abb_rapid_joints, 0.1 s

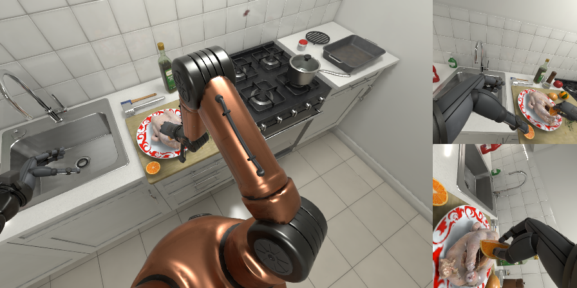R joints -16 59 -22 116 -16 -53 -28, 558 -95 168, 51 -14 -85, 70 64 32, 7, tips 12 24 104, 14 49 105, 5 38 53, -8 36 47. L joints 23 15 -2 133 -73 -36 90, 455 199 359, 24 -81 -54, -94 -33 7, 81, tips 13 10 103, 18 -89 104, 3 -89 105, -11 -90 102. Torso joints 361. Camera 42 -33 827, 48 -26 -84, -48 -88 0
T_ROB_R: MoveAbsJ [-15.8,59.5,-22.3,115.7,-15.5,-52.8,-27.6], vmax, fine, tool0;
T_ROB_R: g_MoveTo 6.8;
T_ROB_R: Set_thumb [12.1,24.0,104.4];
T_ROB_R: Set_index [13.5,48.8,105.0];
T_ROB_R: Set_middle [5.4,37.9,52.9];
T_ROB_R: Set_ring [-8.4,36.1,46.6];
T_ROB_L: MoveAbsJ [23.5,15.2,-2.4,132.8,-72.8,-36.5,89.8], vmax, fine, tool0;
T_ROB_L: g_MoveTo 80.6;
T_ROB_L: Set_thumb [12.6,10.3,103.3];
T_ROB_L: Set_index [17.8,-89.0,104.3];
T_ROB_L: Set_middle [3.3,-89.5,105.3];
T_ROB_L: Set_ring [-10.6,-90.1,102.1];
Set_torso [360.5];

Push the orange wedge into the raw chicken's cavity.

T_ROB_R: MoveAbsJ [-18.4,61.4,-25.6,113.1,-14.7,-52.2,-33.2], vmax, fine, tool0;
T_ROB_R: g_MoveTo 0.0;
T_ROB_R: Set_thumb [13.1,33.7,101.8];
T_ROB_R: Set_index [15.0,39.4,101.6];
T_ROB_R: Set_middle [5.4,37.9,52.8];
T_ROB_R: Set_ring [-8.4,36.0,46.8];
